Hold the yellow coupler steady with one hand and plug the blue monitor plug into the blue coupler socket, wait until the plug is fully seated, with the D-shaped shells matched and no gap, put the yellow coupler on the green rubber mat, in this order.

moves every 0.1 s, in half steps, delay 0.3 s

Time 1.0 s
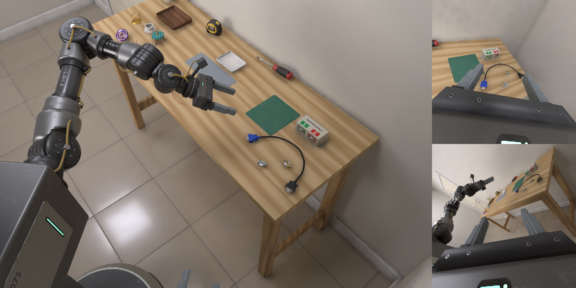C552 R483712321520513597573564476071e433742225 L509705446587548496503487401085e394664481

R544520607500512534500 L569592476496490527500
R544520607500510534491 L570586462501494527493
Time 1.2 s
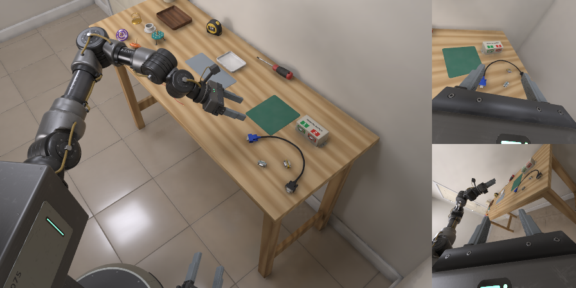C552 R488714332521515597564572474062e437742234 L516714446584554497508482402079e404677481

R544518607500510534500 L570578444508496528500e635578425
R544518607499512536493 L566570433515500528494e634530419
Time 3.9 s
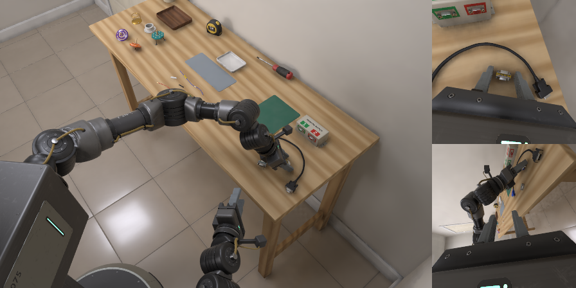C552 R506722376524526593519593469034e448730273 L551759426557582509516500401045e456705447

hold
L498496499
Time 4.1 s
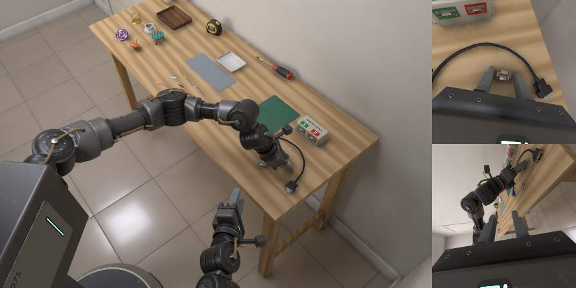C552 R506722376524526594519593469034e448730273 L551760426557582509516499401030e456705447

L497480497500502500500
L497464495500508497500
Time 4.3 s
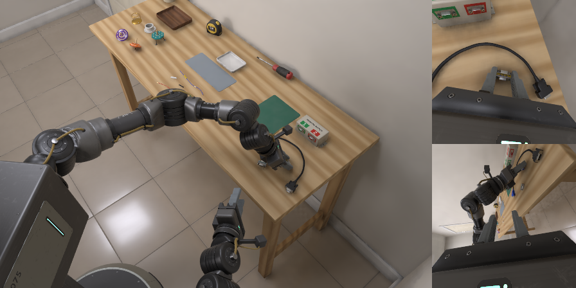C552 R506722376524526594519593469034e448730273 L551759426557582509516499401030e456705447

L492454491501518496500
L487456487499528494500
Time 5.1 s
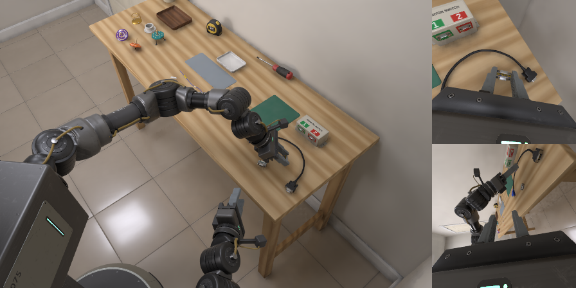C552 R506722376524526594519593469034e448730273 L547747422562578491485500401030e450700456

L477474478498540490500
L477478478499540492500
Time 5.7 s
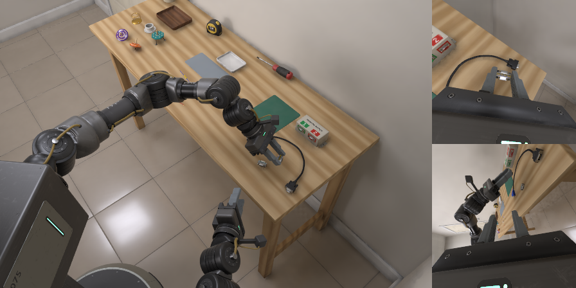C552 R506722376524526594519593469034e448730273 L540739416560572465448502415030e443698462

L469484477499540492500
L468484476499540492500
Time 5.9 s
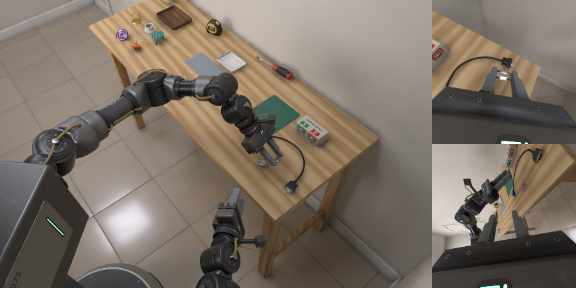C552 R506722376524526594519593469034e448730273 L537737414557570457437504423030e441697464

L468486476499540492500
L468488476499540492500
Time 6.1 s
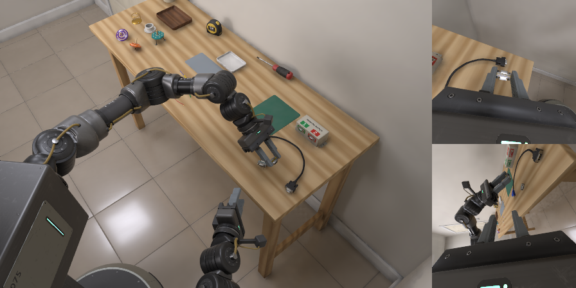C552 R506722376524526594519593469034e448730273 L534735411553568450427506432030e440697465

L468490476499540492500
L467488478499540492500
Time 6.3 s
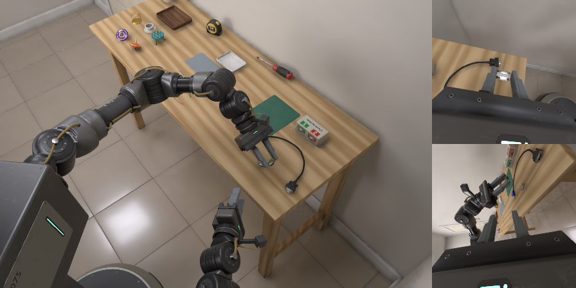C552 R506722376524526594519593469034e448730273 L531734409547567443419508442030e440696465

L467488478499540492500
L467488478499540492500
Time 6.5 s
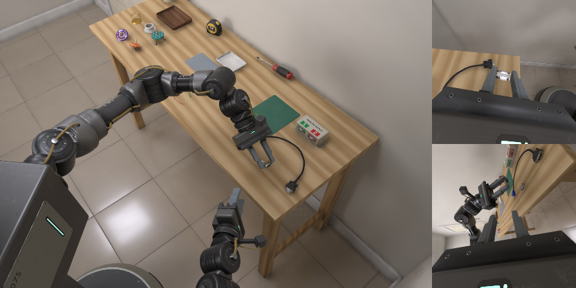C552 R506722376524526594519593469034e448730273 L528733407541565436412511454030e440695465

L465490476499540492500
L464490478499540492500
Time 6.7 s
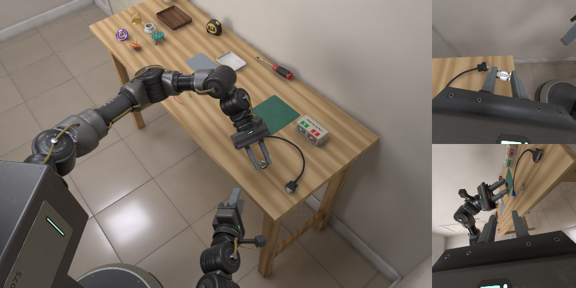C552 R506722376524526594519593469034e448730273 L525732405534564431407513466030e441694464

L464490478499540492500
L465490479499540492500e520472488
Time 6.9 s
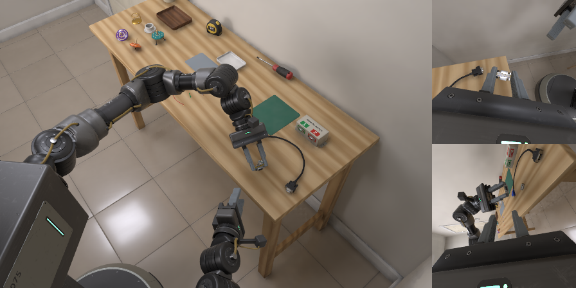C552 R506722376524526593519593469034e448730273 L521731403527563427404516479030e442694464

L468490482501538493500e521464487
L472490484501534493500e517462488
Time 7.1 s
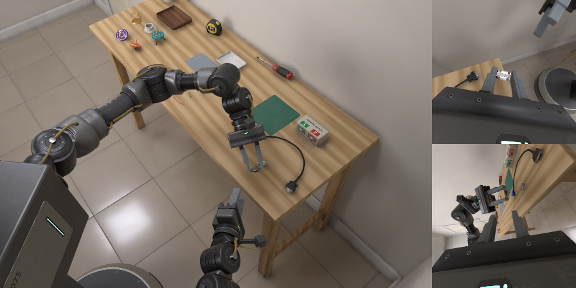C552 R506722376524526593519593469034e448730273 L518730401518562424402519492030e444692463

L477492487499526494500e513472490
L482496490500518497500
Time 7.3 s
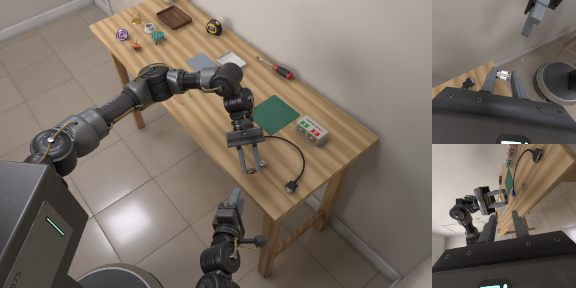C552 R506722376524526593519593469034e448730273 L515729399510562422403522505030e446689461

L490498497
L496500499500504500500
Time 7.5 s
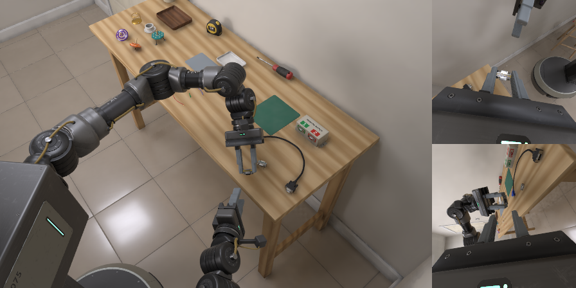C552 R506722376524526594519593469034e448730273 L512728397504561421404524514030e447686461

hold
hold
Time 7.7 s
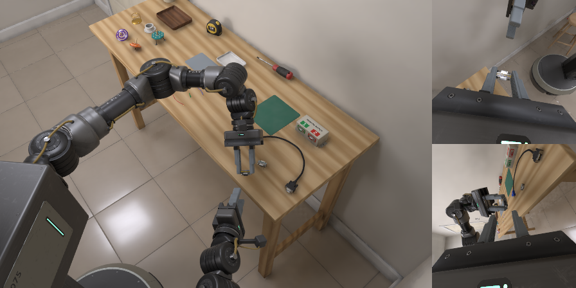C552 R506722376524526594519593469034e448730273 L511728397501561421405524518030e448685460

R505506519
R511512543500500500496
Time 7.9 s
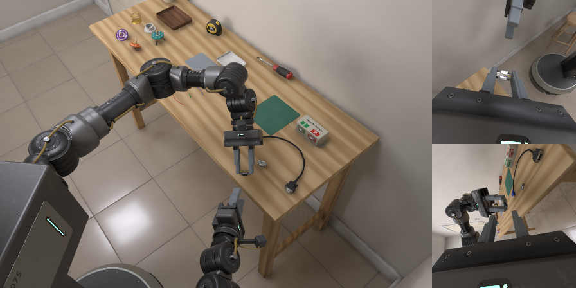C552 R506722376524526594519593469034e448730273 L511728397500561421405525519030e448685460

R517520571499500502500
R519524578e509460552
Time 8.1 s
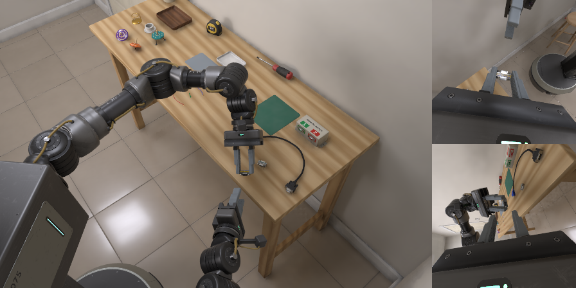C552 R506722376524526593519593469034e448730274 L511728397500561421405525519030e448685460

R513518557e515460523
R507506524e520464488
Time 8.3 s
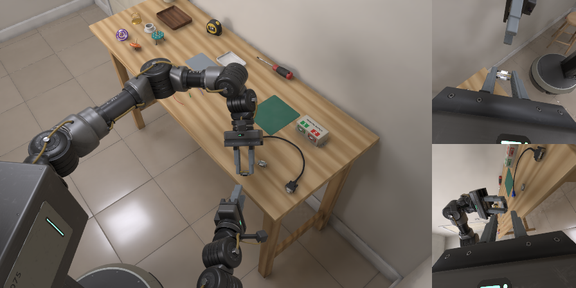C552 R508724383524526594518593469030e449728278 L511728397500561421405525519030e448685460

Re522468467
R501498496500502500500e522466464
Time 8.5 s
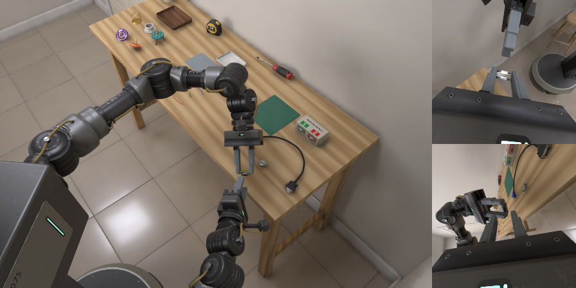C552 R509726390524527593518593469030e450723282 L511728397501561421405525518030e448685460

Re522462467
Re521458471
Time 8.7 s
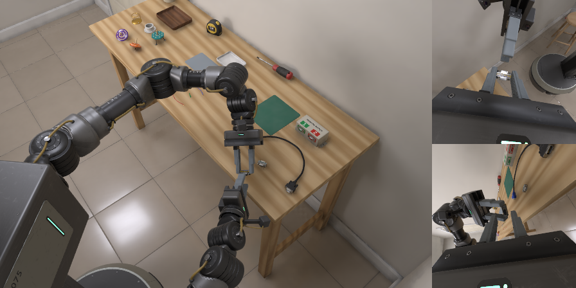C552 R510726390524526593518593469030e453720279 L511728397501561421405525518030e448685460

Re520456475
R498498499e518456478
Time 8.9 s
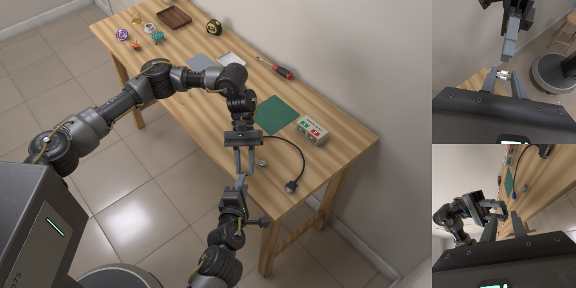C552 R510726390525527593518593469030e455716276 L511728397501561421405525518030e448685460

Re517454483
R503506518e508462512
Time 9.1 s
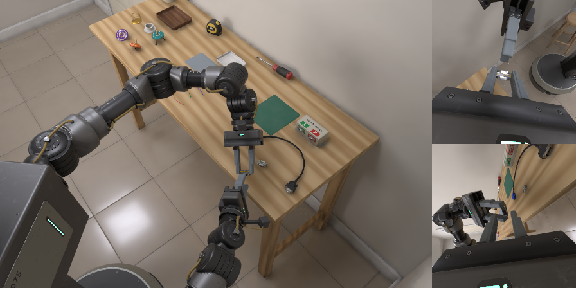C552 R510726391525527593518593469030e457712274 L511728397501561421405525518030e448685460

R510512542500500500497e497474547
R509516552500500500497e490488562
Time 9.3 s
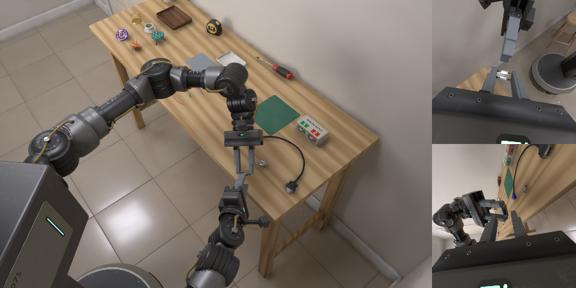C552 R510726390525527593518593469030e458708272 L511728397501561421405525518030e448685460

R510512542
R507508524
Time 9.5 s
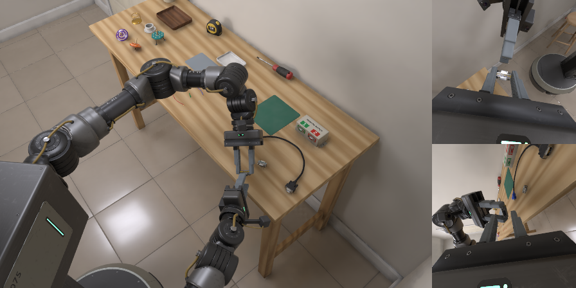C552 R510727394525527593518593469027e459705276 L511728397501561421405525518030e448685460

hold
hold
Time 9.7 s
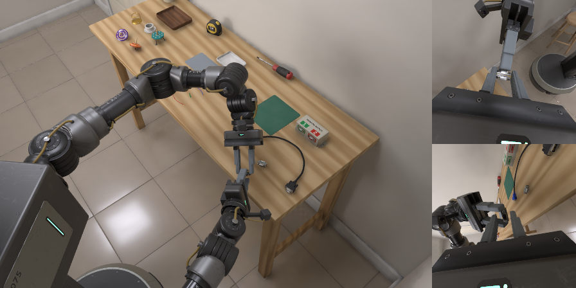C552 R511729398525527593518593469027e458704282 L511728397501561421405525518030e448685460

R498500499500500500473
R500500500
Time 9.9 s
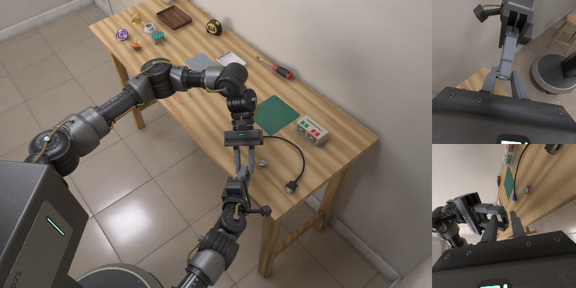C552 R512729400525527593518593469027e457704284 L511728397501561421405525518030e448685460

hold
hold
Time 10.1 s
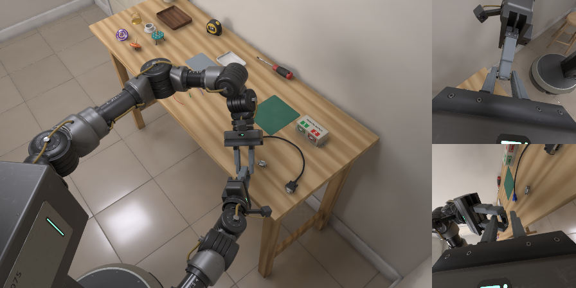C552 R512729399525527593518593469013e457704283 L511728397501561421405525518030e448685460

L498498499500500500518
hold
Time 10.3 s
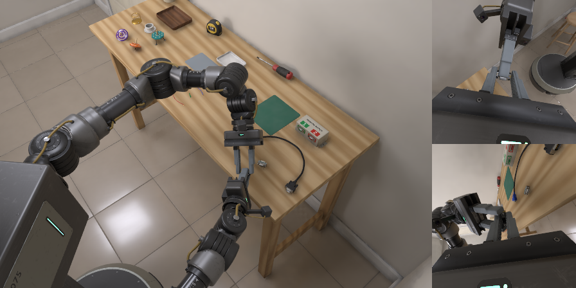C552 R512729399525527593518593469012e457704284 L511728397501561421405525518030e448685460

hold
hold
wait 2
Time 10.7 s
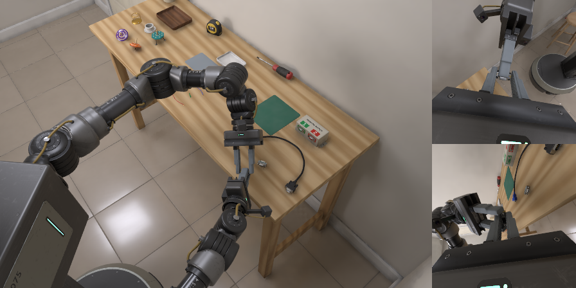C552 R512729399525527593518593469012e457704284 L511728397501561421405525518030e448685460

hold
L500500500
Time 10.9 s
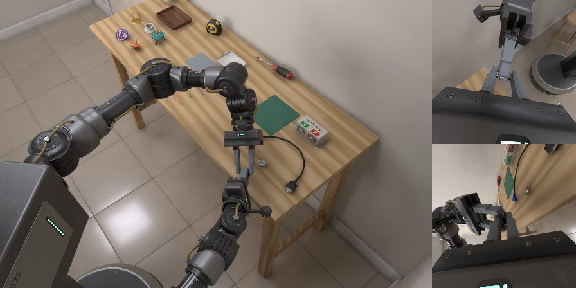C552 R512729399525527593518593469012e457704284 L511728397501561421405525518044e448685460

L500500500500500500504
L503494515503494500500
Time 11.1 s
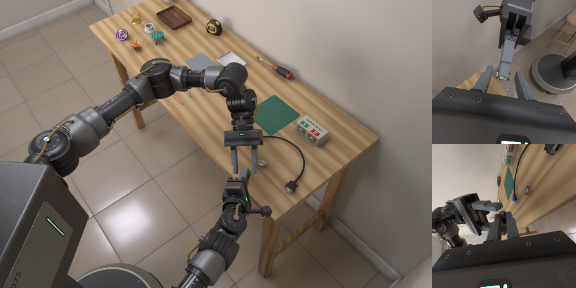C552 R512729399525527593518593469012e457704284 L511728397501561421405525518048e448685460

L505484535504486501503e479484519
R499498502504506517500 L506482552505476504500e463476529
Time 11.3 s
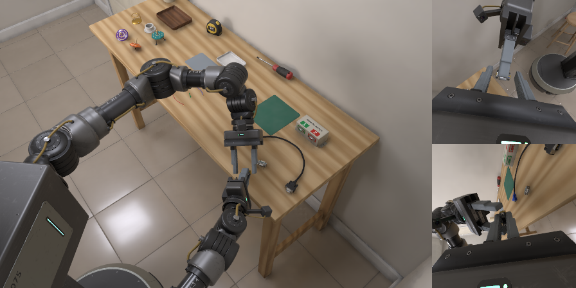C552 R512729399525527593518593469012e457704284 L511728397501561421405525518052e448685460

R499498502511512540500 L504486558503470505500e454480537
R497500500518520569500 L505496553504464508500e451494537
